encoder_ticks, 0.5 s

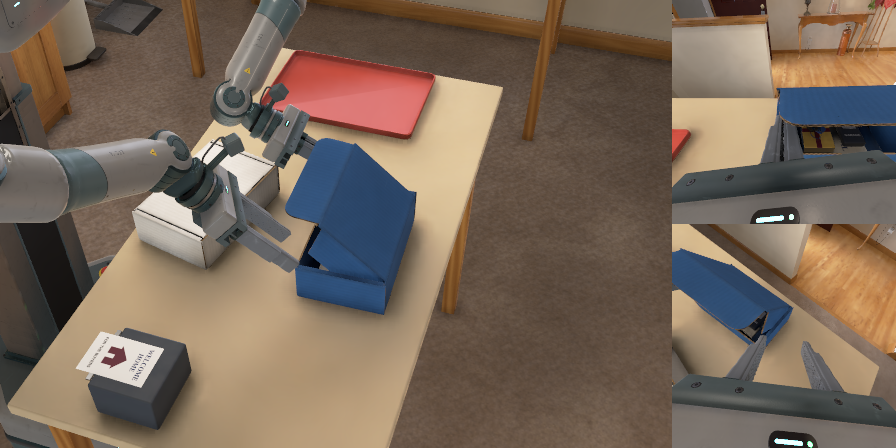R joints 87 47 -124 121 20 -46 78, 612 -192 179, 58 27 -77, 50 -86 8, 63. L joints 64 22 -118 106 -8 -88 124, 639 92 111, 88 5 -47, 10 -99 9, 2. Torso joints 856. Base. Camera 966 -1017 1106, -22 68 -70, 95 30 -1
3038,2587,634,3420,2279,1525,2933,63,2772,2300,705,3253,1959,1045,3461,2,856,0,0,2048

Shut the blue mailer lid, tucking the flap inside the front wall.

3311,2443,405,3289,2931,1791,2353,76,2773,2300,705,3254,1962,1044,3461,0,856,0,0,2048
